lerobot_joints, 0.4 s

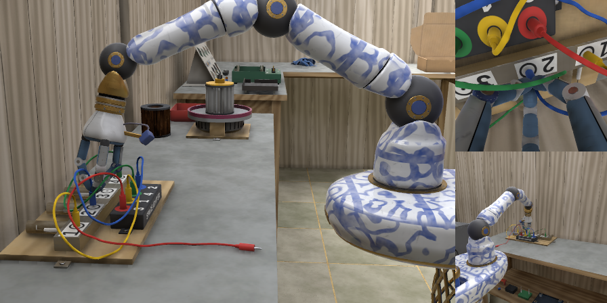R joints 3 53 17 62 -2 55 -43, 698 107 85, 18 22 -96, 62 73 28, 1, tips 0 -7 145, 9 4 146, -9 4 146. Torso joints 534. Base. Camera 353 1152 441, 7 -96 -26, -100 -8 0
{"j1.pos": 3.3, "j2.pos": 52.7, "j3.pos": 16.5, "j4.pos": 62.3, "j5.pos": -2.0, "j6.pos": 54.7, "j7.pos": -43.3, "grip.pos": 1, "thumb_x.pos": 0.0, "thumb_y.pos": -7.1, "thumb_z.pos": 144.7, "index_x.pos": 8.7, "index_y.pos": 3.6, "index_z.pos": 146.2, "middle_x.pos": -8.5, "middle_y.pos": 3.6, "middle_z.pos": 146.0, "t1.pos": 534.4, "forward.pos": 0.0, "left.pos": 0.0, "turn_left.pos": 0.0}

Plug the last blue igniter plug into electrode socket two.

{"j1.pos": 2.9, "j2.pos": 53.7, "j3.pos": 16.1, "j4.pos": 62.4, "j5.pos": -2.5, "j6.pos": 53.7, "j7.pos": -43.1, "grip.pos": 0, "thumb_x.pos": 0.0, "thumb_y.pos": -5.7, "thumb_z.pos": 144.1, "index_x.pos": 2.3, "index_y.pos": 0.7, "index_z.pos": 142.7, "middle_x.pos": -2.3, "middle_y.pos": 1.1, "middle_z.pos": 142.4, "t1.pos": 534.0, "forward.pos": -0.1, "left.pos": 0.0, "turn_left.pos": 0.0}
